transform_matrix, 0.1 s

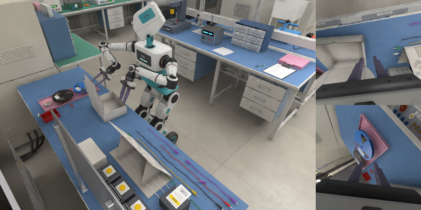R 529 -246 909, 76 -35 -55, -22 66 -72, 41. L 513 199 961, 47 -1 -88, 0 100 -1, 38. Base. Camera 1125 1333 1909, -51 -60 -62, -76 65 0
right matrix: -0.614 -0.220 0.758 0.529 -0.664 0.663 -0.345 -0.246 -0.426 -0.715 -0.554 0.909; gripper: 0.041
left matrix: -0.881 0.002 0.473 0.513 -0.001 1.000 -0.006 0.199 -0.473 -0.006 -0.881 0.961; gripper: 0.038
base: 0.000 0.000 0.000

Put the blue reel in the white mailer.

right matrix: -0.613 -0.337 0.714 0.517 -0.762 0.490 -0.423 -0.269 -0.207 -0.804 -0.558 0.892; gripper: 0.043
left matrix: -0.883 0.002 0.470 0.513 0.000 1.000 -0.005 0.199 -0.470 -0.004 -0.883 0.960; gripper: 0.039
